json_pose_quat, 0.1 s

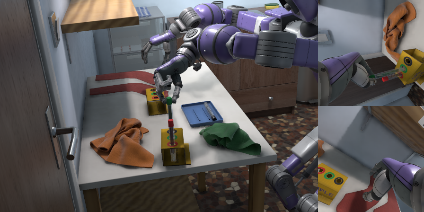R 530 -430 930, 26 -8 -96, 92 -28 28, 57, tips 15 11 124, 21 83 125, 4 83 125, -12 83 122. L 641 29 969, 27 79 -54, -94 33 1, 3, tips 16 -34 124, 16 -59 125, 7 -45 62, -10 -43 56. Base. Camera 972 993 1432, -27 -86 -43, -94 33 -8
{"right": {"position": [0.530, -0.430, 0.930], "rotation": [0.112, 0.796, 0.589, 0.083], "gripper": 0.057, "thumb": [0.015, 0.011, 0.124], "index": [0.021, 0.083, 0.125], "middle": [0.004, 0.083, 0.125], "ring": [-0.012, 0.083, 0.122]}, "left": {"position": [0.641, 0.029, 0.969], "rotation": [0.386, -0.507, 0.718, 0.281], "gripper": 0.003, "thumb": [0.016, -0.034, 0.124], "index": [0.016, -0.059, 0.125], "middle": [0.007, -0.045, 0.062], "ring": [-0.010, -0.043, 0.056]}, "base": [0.000, 0.000, 0.000]}

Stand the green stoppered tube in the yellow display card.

{"right": {"gripper": 0.058, "thumb": [0.015, 0.010, 0.124], "middle": [0.004, 0.084, 0.125], "ring": [-0.012, 0.084, 0.122]}, "left": {"position": [0.640, 0.028, 0.963], "gripper": 0.000, "thumb": [0.018, -0.051, 0.118], "index": [0.018, -0.044, 0.120], "ring": [-0.010, -0.042, 0.056]}}
